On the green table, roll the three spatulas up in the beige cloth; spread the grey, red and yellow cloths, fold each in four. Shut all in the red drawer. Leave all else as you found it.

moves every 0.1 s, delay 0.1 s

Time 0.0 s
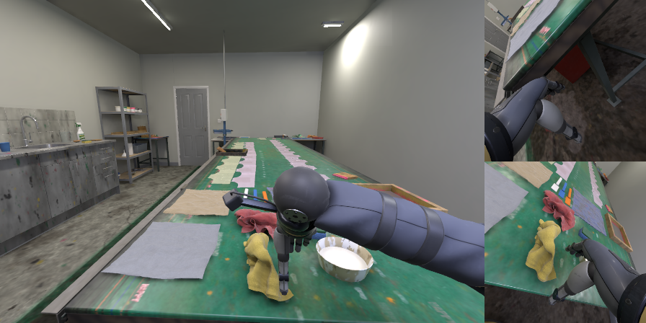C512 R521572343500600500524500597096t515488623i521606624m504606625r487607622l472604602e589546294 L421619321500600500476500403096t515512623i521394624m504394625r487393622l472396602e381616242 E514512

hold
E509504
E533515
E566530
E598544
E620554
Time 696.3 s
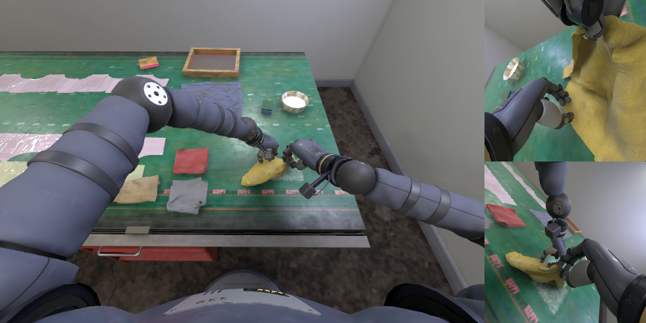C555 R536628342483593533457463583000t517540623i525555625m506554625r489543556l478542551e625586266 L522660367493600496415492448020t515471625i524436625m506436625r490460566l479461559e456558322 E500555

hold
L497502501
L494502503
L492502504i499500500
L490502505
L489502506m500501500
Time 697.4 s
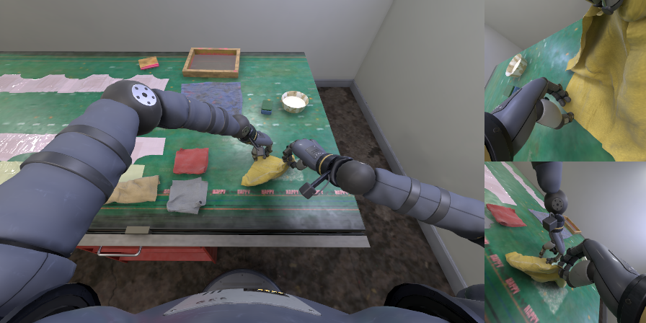C555 R536628342483593533457463582000t517540623i525555625m506554625r489543556l478542551e625586266 L517660370493600496415492448021t515471625i524435625m506436625r490460566l479461559e451560323 E500555

L490501506i500501500
L491501505
L493502504i500502500
L495502503
Li499502500
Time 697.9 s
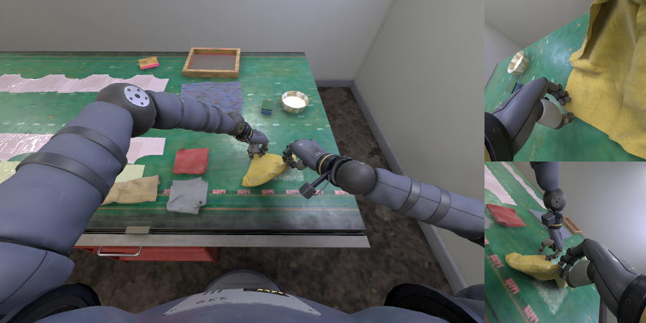C555 R536628342483593533457463582000t517540623i525555625m506554625r489543556l478542551e625586266 L513660372493600496415492448021t515471625i524435625m506435625r490460566l479461559e447561323 E500555

L497502501
hold
hold
R501501498501499501500
R504502495
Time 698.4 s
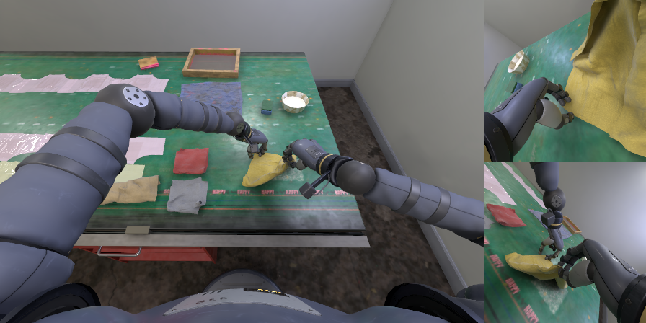C555 R536628342483593533457463582000t517540623i525555625m506554625r489543556l478542551e626586266 L513660373493600496415492448021t515471625i524435626m506435625r490460566l479461559e447561323 E500555

R506504493502499500500
R507505491502499501500
R507505490502499501500
R507506491502499501500 Li499502499
R506506491
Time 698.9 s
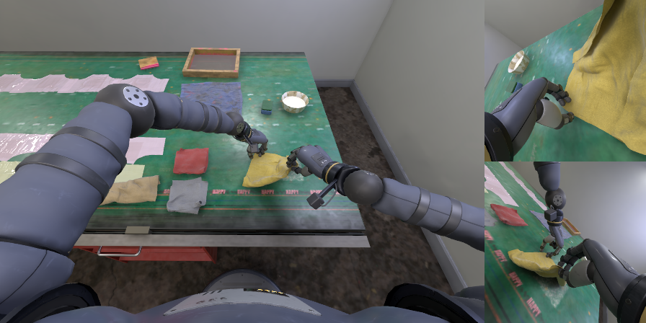C555 R540630338481591536456460580000t517540623i525555625m506554625r489543556l478542551e628584260 L513660373493600496415492448021t515471625i524435626m506435625r490460566l479461559e447561323 E500555

R506507491501499501500
R506507491502499501500 L498501501
R507507492502499501500
R506507492502499501500 Li500501500
R505508492 L499502500
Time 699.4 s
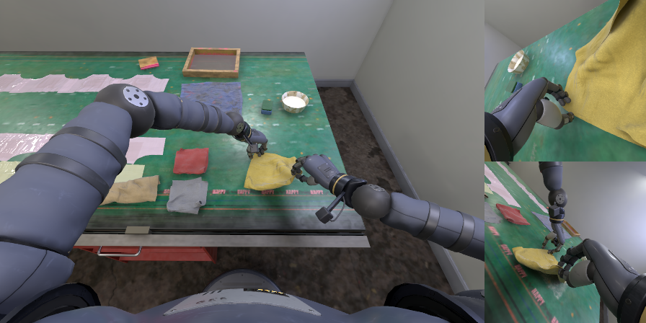C555 R543634333478590538456456578000t517540623i525555625m506554625r489543556l478542551e631582253 L512660373493600496415492448020t515471625i523437625m506435625r490460566l479461559e447561323 E500555

R505508492501499501500
R505509492502499501500 Li500499501m500500501
R505509492502499501500
R505509493 Li501499501
R505510493501499501500 L498502500i501498500
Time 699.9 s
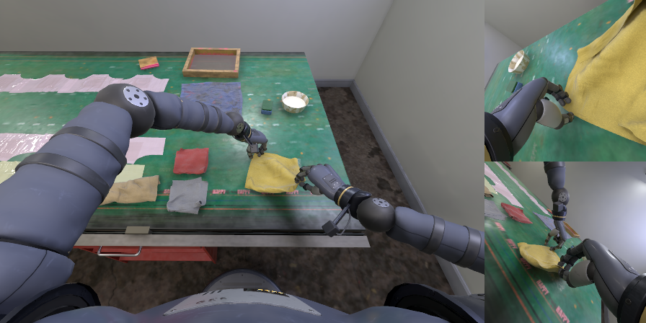C555 R546638328476588541455453576000t517540623i525555625m506554625r489543556l478542551e632582247 L512660373493600496415492448020t515471625i523437625m506436625r490460566l479461559e447561323 E500555

R504511493502499501500
R504511493 L499502500
R504510493501499501500e499502492
R503509495 Li500498500
R502507496
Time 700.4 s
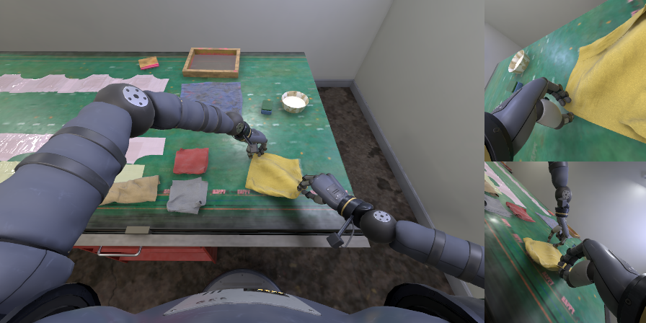C555 R549645324474587542455450574000t517540623i525555625m506554625r489543556l478542551e631584241 L512660373493600496415492448020t515471625i524436625m506436625r490460566l479461559e447561323 E500555

R501504498
hold
Li500499501
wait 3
R500500501501500500500 Li500499500
R499499501 L499501500m500500499
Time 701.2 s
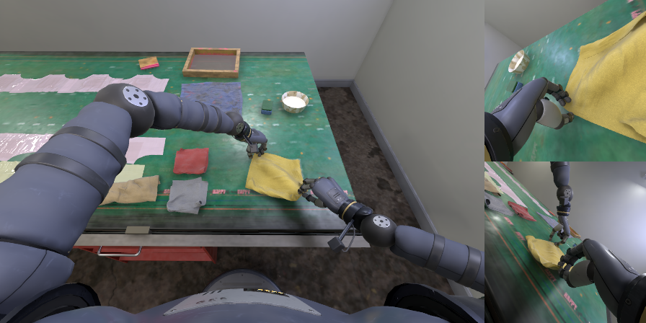C555 R549646323474587542455450574000t517540623i525555625m506554625r489543556l478542551e631584240 L512660373493600496415492448021t515471625i524436626m506436626r490460566l479461559e447561323 E500555

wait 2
L500502500
hold
R500502500 L500501500m500500501
R501504499
R501505498501500501500
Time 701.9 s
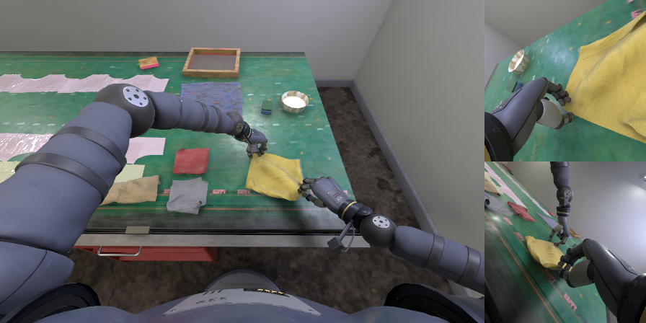C555 R549646324474586543455449573000t517540623i525555625m506554625r489543556l478542551e631585239 L512660373493600496415492448021t515471625i524435625m506436625r490460566l479461559e447561323 E500555

R501506497 Li500500501
R502508497502500501500
R502509497503500502500
R501509497502500502500 L499502500
R502509497502500501500 Li500499500
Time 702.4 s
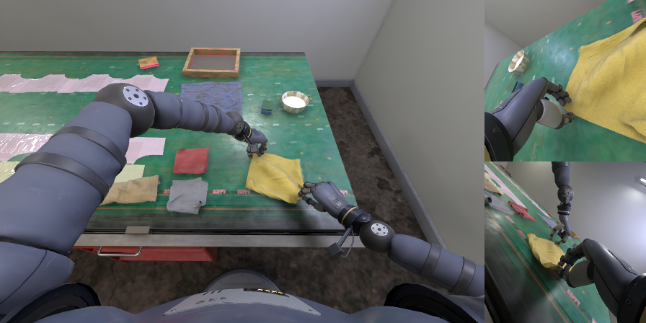C555 R550650322471584546456446572000t517541623i525555625m506554625r489543556l478542551e628590232 L512660373493600496415492448020t515471625i524436626m506436626r490460566l479461559e447561323 E500555

R501508498503499501500 L499501500
R501509497503500502500
R502510497
R502510497502500501500 Li500499500
R502508498503500502500 Li500500499
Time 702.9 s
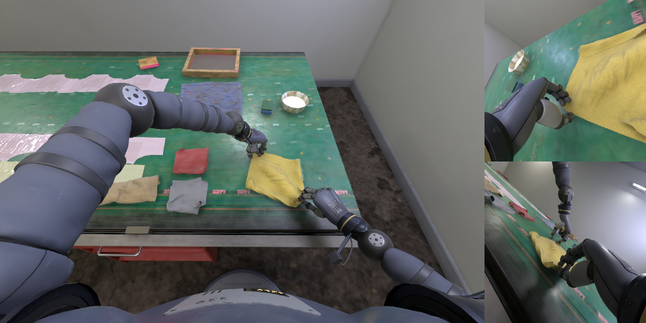C555 R551655320469581549457442569000t517541623i525555625m506554625r489543556l478542551e615603217 L512660373493600496415492448021t515471625i524435626m506436626r490460566l479461559e447561323 E500555

R502507497 L500502500
R501504499501500501500 L500501500
hold
R500501500
Lm500499500
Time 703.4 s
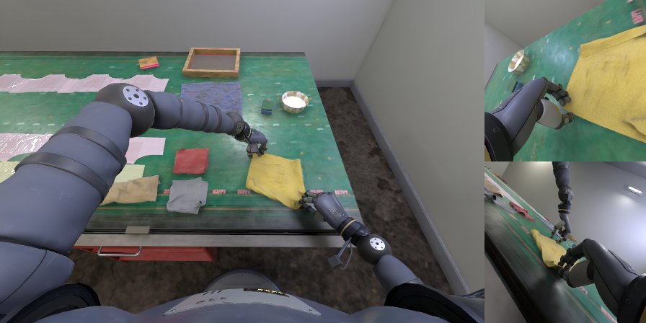C555 R552658320467579552459439567000t517541623i525555625m506554625r489543556l478542551e600612207 L512660373492600496415492448020t515471625i524435625m506436625r490460566l479461559e447561323 E500555

hold
Li500500501
L500501500
R501499499t500510496i498495498m500496497r500499502l500499501
Rt499496500i499505500m500506499r501496504l501499503
R501499498t499487501i499511500m501513500r501498508l501498507
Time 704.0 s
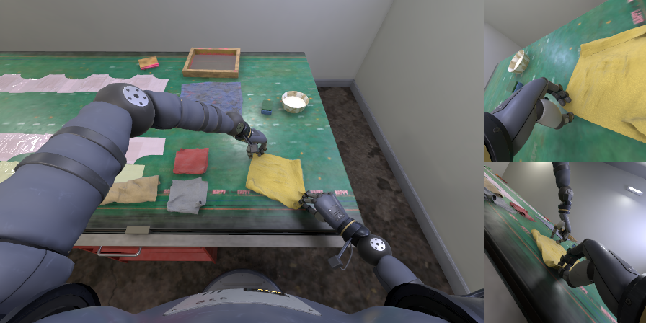C555 R552658319467579552459439567000t516541623i524556625m506554625r490542557l478541552e600612207 L512660373493600496415492448020t515471625i524436626m506435625r490460566l479461559e447561323 E500555

R501499498t499485502i500512501m501513501r500499507l501498506
R501499498
R501500498i500503500m500502500r500500502l500500502
R502500498t500499500
R502499498r500500501
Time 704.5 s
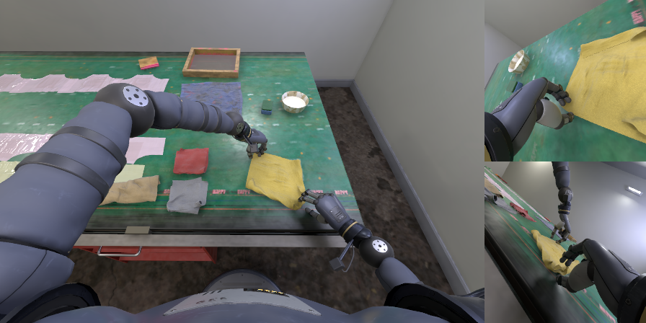C555 R553657318467579552459439567026t515526624i524568625m507568625r490540565l478539559e600612205 L512660373493600496415492448020t515471625i524436626m506435625r490460566l479461559e447561323 E500555

R501499498 Li500499500
R501500498
hold
hold
hold
R502499496
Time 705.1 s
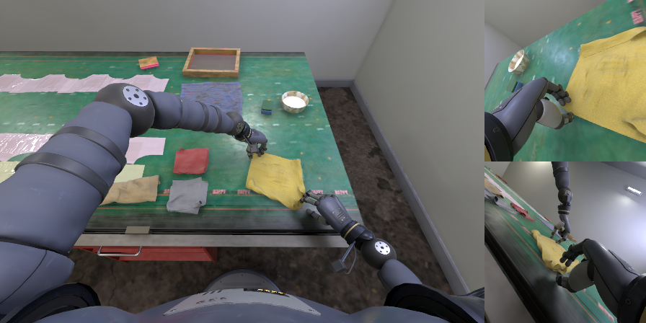C555 R553657317467579552459439567026t515526624i524568625m507567625r490540566l478539559e600611204 L512660373493600496415492448021t515471625i524436625m506435625r490460566l479461559e447561323 E500555

R505498492500500499500
R507497489499500498500
R507495489498500498500
R507494493497499498500 Lm500501500
R505491498496498497500
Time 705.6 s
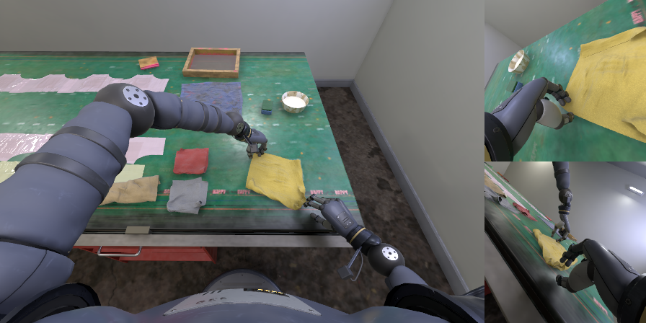C555 R556656313469581551457441568026t515526624i524568625m506567625r490540566l478539559e602607201 L512660373493600496415492448021t515471625i524436625m506435625r490460566l479461559e447561323 E500555

R504489501494496496500
R503486501493493496500
R502485502493492495500
R500485502492491494500 Lm500499500
R501486501492492494500 Li500499500
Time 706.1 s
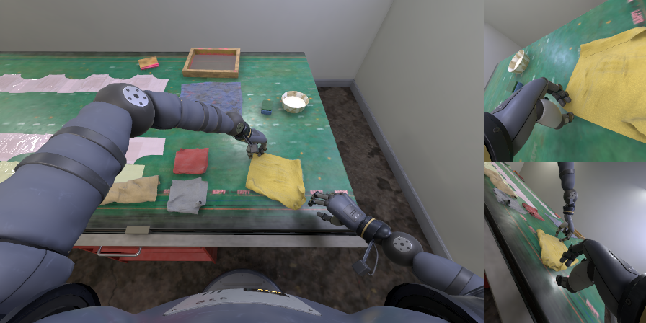C555 R558649312471588539447452570026t515526624i524568625m506567625r490540566l478539559e629584221 L512660373492600496415492448020t515471625i524436625m506436625r490460566l479461559e447561323 E500555

R503488501494493494500
R502490500495494495500
R501492500496496496500 L499500500
hold
hold
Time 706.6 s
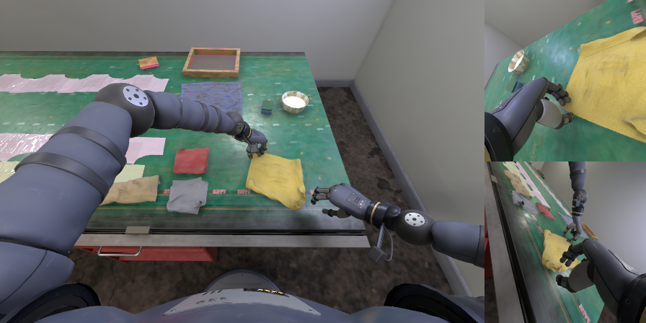C555 R559643312476594525434465567026t515526624i524568625m506567625r490540566l478539559e637561242 L512660373493600496415492448021t515471625i524435625m506436625r490460566l479461559e447561323 E500555

L500501500
hold
hold
R500500500
Re499503497
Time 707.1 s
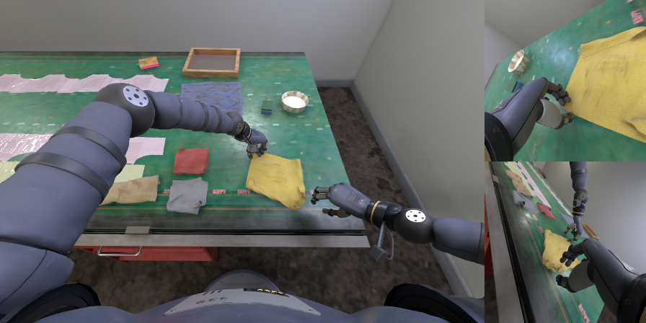C555 R559643312477594525434466567026t515526624i524568625m506567625r490540566l478539559e637561242 L512660373493600496415492448021t515471625i524436625m506436625r490460566l479461559e447561323 E500555

Re500504495
hold
Re499505495
Lm500500501
Re499504497
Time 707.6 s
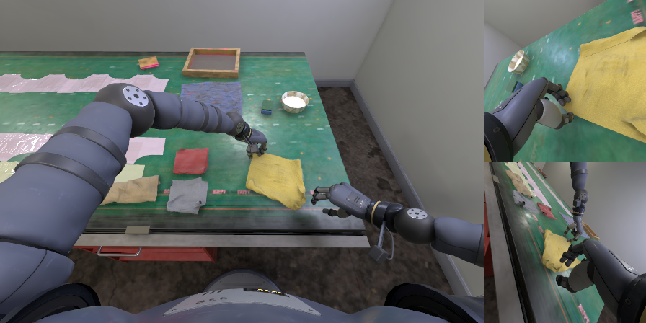C555 R559643312476594525434466567026t515526624i524568625m506567625r490540566l478539559e637563240 L512660373493600496415492448021t515471625i524436625m506436625r490460566l479461559e447561323 E500555

hold
Re500504494 Li500499501
hold
Re499504496
hold
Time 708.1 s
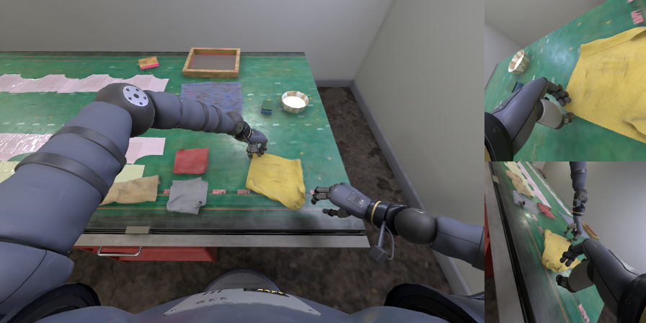C555 R559643312476594525434466567026t515526624i524568625m506567625r490540566l478539559e637564238 L512660373493600496415492448020t515471625i524436626m506436626r490460566l479461559e447561323 E500555

Re499504497
Re499505495 Li500499500
Re499506493
Re499505494 L499501500
Re498507494 Lm501499499
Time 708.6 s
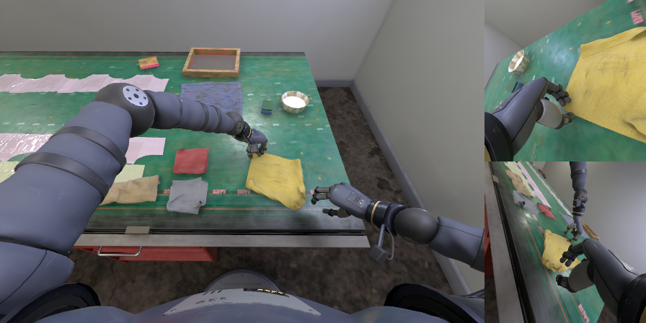C555 R559643312476594525434466567026t515526624i524568625m506567625r490540566l478539559e636567236 L512660373493600496415492448020t515471625i524436626m506436626r490460566l479461559e447561323 E500555

Re498507493
R500500501500499500500t500496500i500504500m500504500e497509493
R500501508498497498500t500488500i500512500m500512500e500504506
R502501516496495496500e501502519 Lm499500501
R504502525495492494500i500507500e497515519
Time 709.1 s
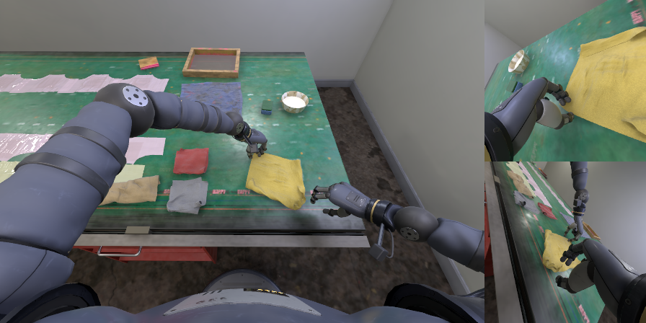C555 R559644314478595522431469566041t515519624i524575625m507575625r490540566l478539559e635571237 L512660373492600496415492448021t515471625i524435626m507435625r490460566l479461559e447561323 E500555

R503503530494490493500
R501502532493489492500
R500502532494489491500
R499503532494490492500
R499504532495490492500
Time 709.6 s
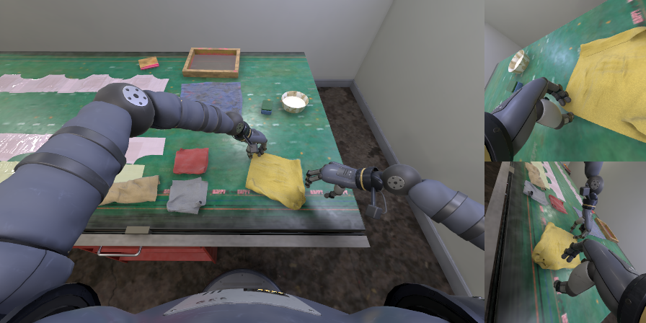C555 R561645328487599509418485555050t515514624i524579625m507579625r490540566l478539559e629587247 L512660373492600496415492448021t515471625i524436626m506435626r490460566l479461559e447561323 E500555

R499505531495490491500
R499505530496491491500
R496505530497492491500 Li501500500
R492506529497492492500
R488507529497492492500 Lm500500499
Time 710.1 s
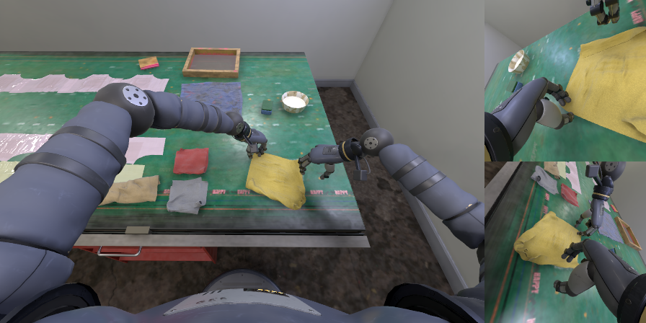C555 R560648345503600498408503539050t515514624i524579625m507579625r490540566l478539559e618597268 L512660373492600496415492448021t515471625i524436626m506436626r490460566l479461559e447561323 E500555

R485508528498492492500 L500501500
R486507523498493494500
R489505516499495495500 Li499500500m500500501
R494503509
R498501503
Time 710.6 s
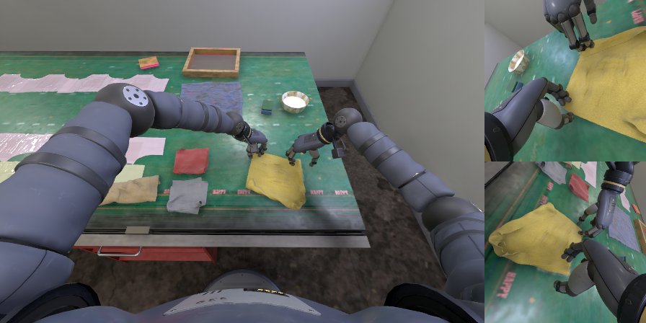C555 R554652358516599495405517526050t515514624i524579625m507579625r490540566l478539559e604599286 L512660373493600496415492448020t515471625i524436625m506436625r490460566l479461559e447561323 E500555

hold
hold
L499502500
hold
L499501500
R500501499
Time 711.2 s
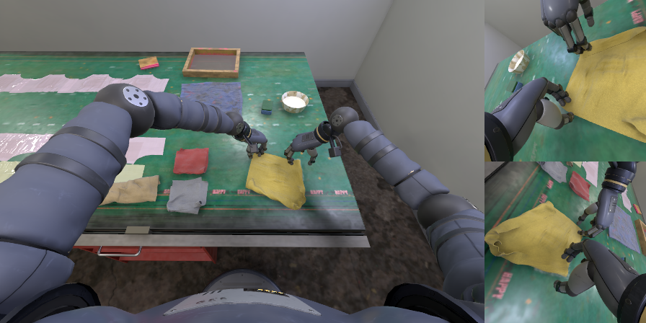C555 R554652359516599495405517526050t515514624i524579625m507579625r490540566l478539559e603600287 L512660373493600496415492448020t515471625i524436625m506436625r490460566l479461559e447561323 E500555

Lm501499500
R500500500
Li500499500
hold
R500501501500499500500
R501504501500496500500
R502507502500494500500 Lm499500500
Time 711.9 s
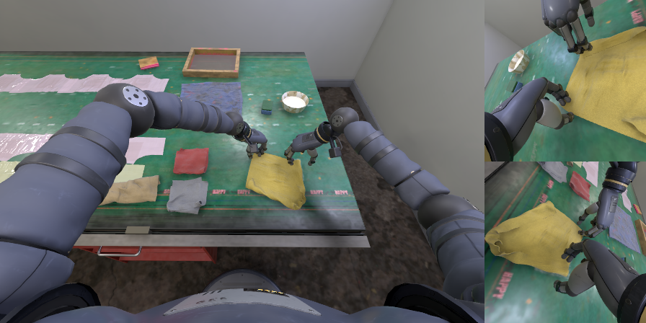C555 R554652359516599496405517525050t515514624i524579625m507579625r490540566l478539559e603600287 L512660373493600496415492448021t515471625i524435625m507435625r490460566l479461559e447561323 E500555

R503509503500492500500
R503510503500491499500
R503509502500492499500
R502505502500495500500 Li499500500
R500502501
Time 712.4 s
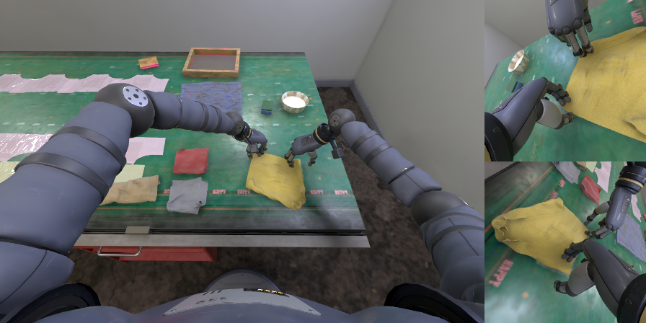C555 R556657360518598498402518511050t515514624i524579625m507579625r490540566l478539559e601600289 L512660373493600496415492448021t515471625i524435625m506436625r490460566l479461559e447561323 E500555

R500501500500499500500
hold
Li500501500m501500500
hold
Li501501500
R500501500
R500502500
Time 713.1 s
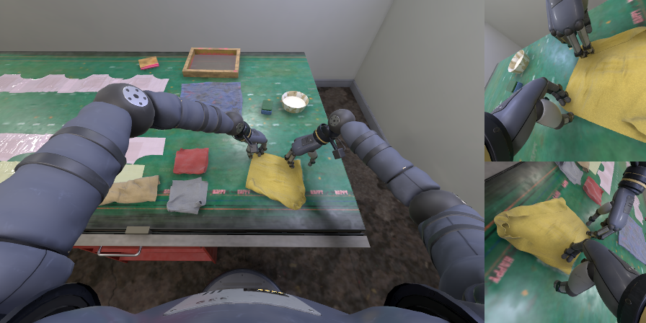C555 R556658360517598498402517509050t515514624i524579625m507579625r490540566l478539559e600600289 L512660373493600496415492448020t515471625i524436625m507436625r490460566l479461559e447561323 E500555

L500502500
R500501500
hold
L499501499i499500501m499499501
hold
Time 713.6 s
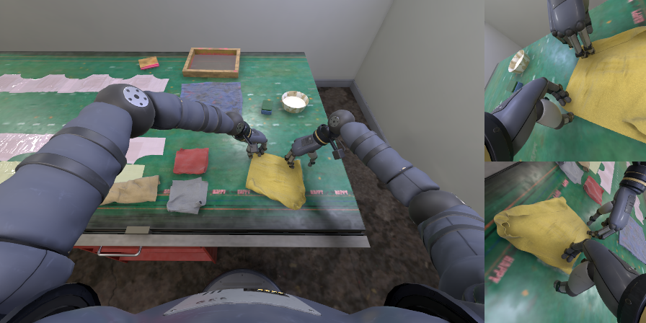C555 R556658360517598498402517509050t515514624i524579625m507579625r490540566l478539559e600600289 L512660373493600496415492448020t515471625i524436625m507436625r490460566l479461559e447561323 E500555

hold
hold
R501501500
R503501500 Li500499500
R506502499
R508502499
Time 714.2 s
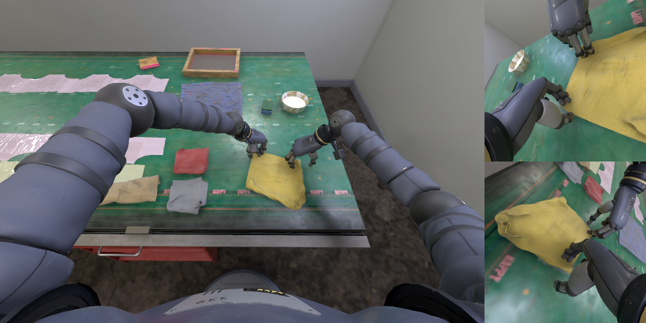C555 R557658360517598499402517509050t515514624i524580625m507579625r490540566l478539559e601600289 L512660373493600496415492448021t515471625i523436626m506435626r490460566l479461559e447561323 E500555

R510501498 Li500500499
R511501498 L500502501m501500499
R511501499i500498500
R510500499m500500501
R509500498
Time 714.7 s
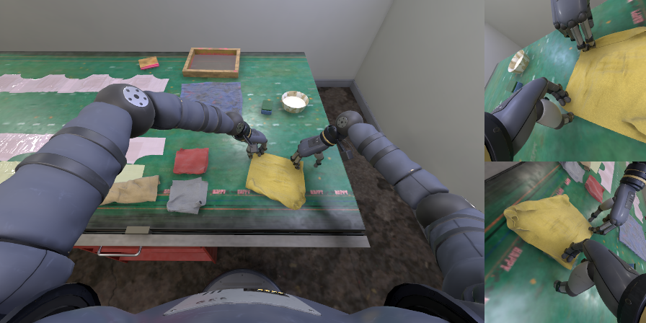C555 R562658359517599499402517509050t515514624i524580625m507579625r490540566l478539559e603600287 L512660373493600496415492448020t515471625i524436625m507436625r490460566l479461559e447561323 E500555

R509500498 Li501500500
R510500498m499500500 Lm500500501
R510500498i500501500 L500502500i500500501
R509500498
R509500499 Lm499499501
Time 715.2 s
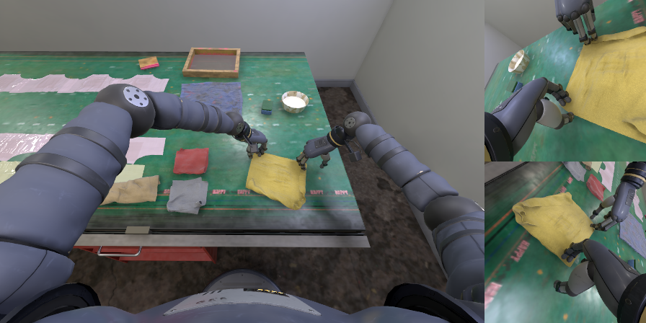C555 R567658358517598499402517509050t515514624i524579625m506580626r490540566l478539559e606599286 L512660373493600496415492448020t515471625i524436625m507436625r490460566l479461559e447561323 E500555

R510500499 L499502500
R510500499 L499502500i500499500
R509500499 Lm500499500
R509501498 Li500498500
R510501498m501499500 L499501500
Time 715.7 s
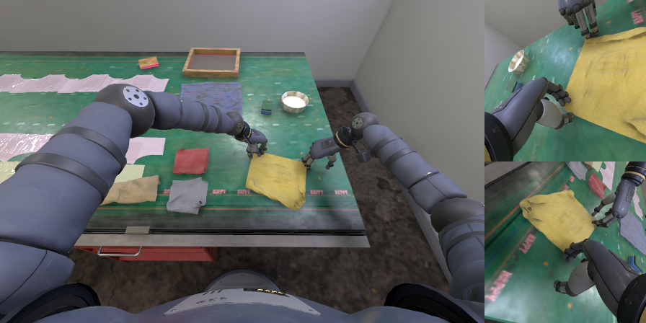C555 R572658357517598499402517509050t515514624i524579625m506580626r490540566l478539559e608598284 L512660373493600496415492448020t515471625i524436625m506436625r490460566l479461559e447561323 E500555

R510501499
R509502499
R507502499 L500502500
R504501499
hold
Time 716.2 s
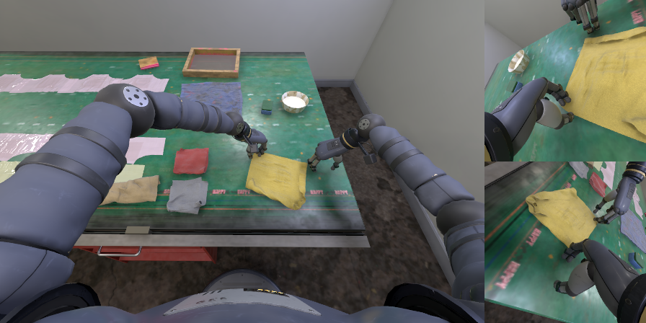C555 R577659356517598499402517509050t515514624i524579625m507579626r490540566l478539559e610597282 L512660373493600496415492448021t515471625i524436625m506436625r490460566l479461559e447561323 E500555

hold
R500494500m500500499
R500487500 L499501500
R500483500500501500500m500501500
R498483498500502500500 Li500499501
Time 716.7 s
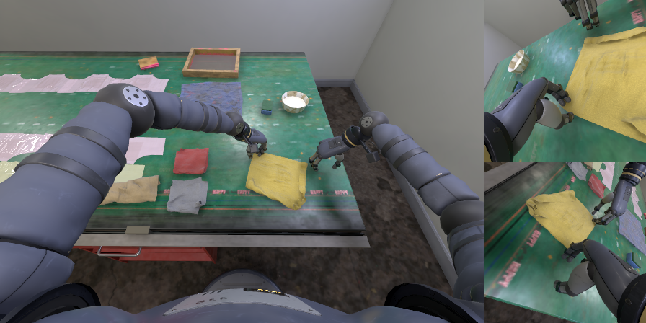C555 R577655356517598499402517509050t515514624i524579625m506579625r490540566l478539559e610596282 L512660373493600496415492448021t515471625i524436625m506435625r490460566l479461559e447561323 E500555

R492485492500505500500
R487488486499509500500 Lm501500501
R483491482499513500500
R481493480500515500500 L500502500m501500500
R481496480500514500500 L500502500m500500499
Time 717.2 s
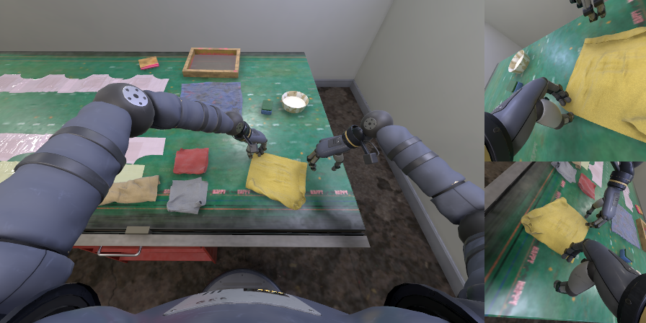C555 R571648349517598495405518525050t515514624i524579625m507580625r490540566l478539559e615595277 L512660373493600496415492448021t515471625i524436626m507436626r490460566l479461559e447561323 E500555

R482498482500514501500
R482500484500515501500 Li501499500m499500500
R481501485500517500500
R480501485500518500500
R480501484499518500500
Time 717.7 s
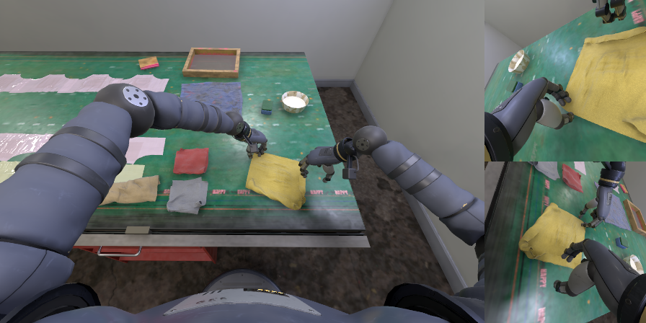C555 R561648339515598491416517552050t515514624i524579625m507580625r490540566l478539559e619596268 L512660373493600496415492448020t515471625i524436625m506436625r490460566l479461559e447561323 E500555

R481502484499518500500 Li500498500
R482503485500517500500
R484503486500515500500
R486503488500513500500
R490503490500509500500 Li499499501m501500500
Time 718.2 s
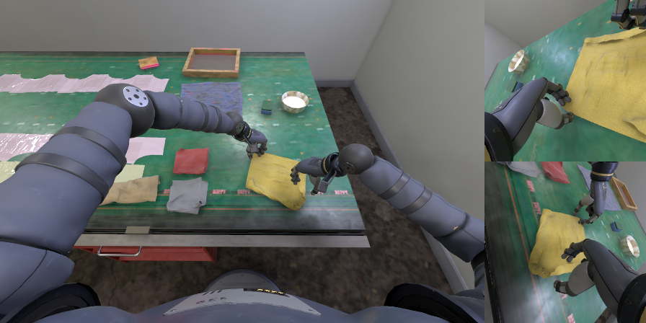C555 R551649331511598486437518575050t515514624i524579625m507580625r490540566l478539559e618600263 L512660373493600496415492448021t515471625i524436625m506436625r490460566l479461559e447561323 E500555

R493505491500505500500
R497512492500503500500
R499517494
R500519496
R500516498 Lm499500500
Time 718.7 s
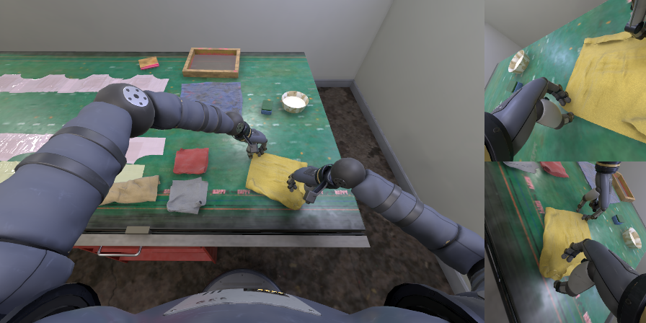C555 R548655326510598486443517580050t515514624i524579625m507580625r490540566l478539559e616604260 L512660373493600496415492448020t515471625i523436626m507436625r490460566l479461559e447561323 E500555

R500510499 Li501498500
hold
hold
hold
R501500498
R503500496
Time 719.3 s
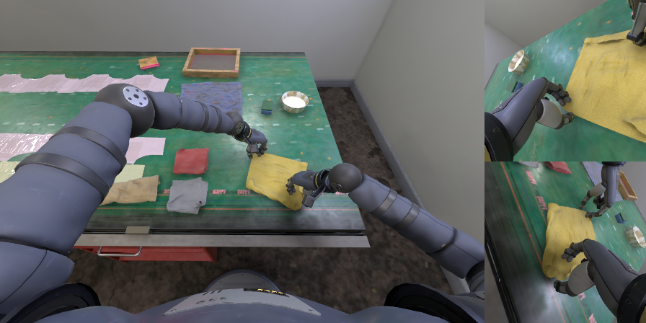C555 R548658326510598486443517580050t515514624i524579625m507580625r490540566l478539559e616605258 L512660373493600496415492448020t515471625i524436625m506436625r490460566l479461559e447561323 E500555

R504500494
R504500492
R505500492 Lm501500501
R505500492
R505500491 Li500499501
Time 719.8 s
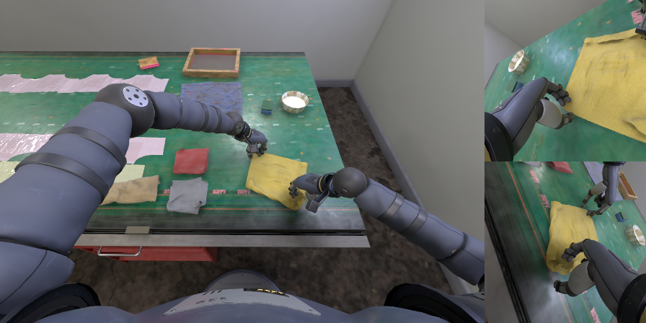C555 R551658322510598486443517580050t515514624i524579625m507580625r490540566l478539559e619602254 L512660373493600496415492448020t515471625i524436625m506436625r490460566l479461559e447561323 E500555

R505500492 Lm500499500
R505500492
R505500491
R505500492
R504500492
